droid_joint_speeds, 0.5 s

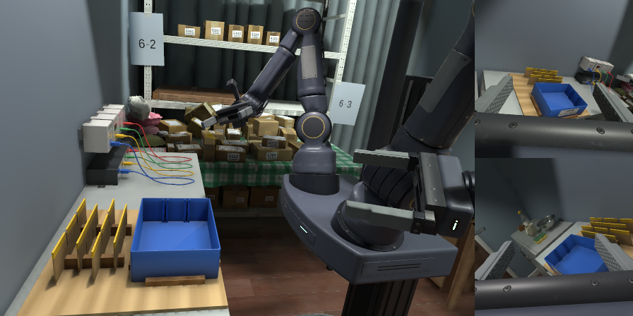R joints 30 4 0 139 84 69 50, 374 -146 1087, 58 81 -7, 73 -56 -39, 110. L joints 21 -5 -58 123 63 97 57, 280 373 1121, 82 -57 -7, -52 -80 31, 110. Torso joints 507. Base. Camera 549 735 1276, -24 -92 -32, -97 22 9

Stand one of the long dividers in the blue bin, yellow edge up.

[0.01, -0.01, -0.01, 0.00, -0.01, 0.01, 0.00, 0.00, 0.00, -0.01, 0.00, 0.01, -0.01, 0.00, 0.00, 0.00, 0.000, 0.102, 0.106, 0.002]
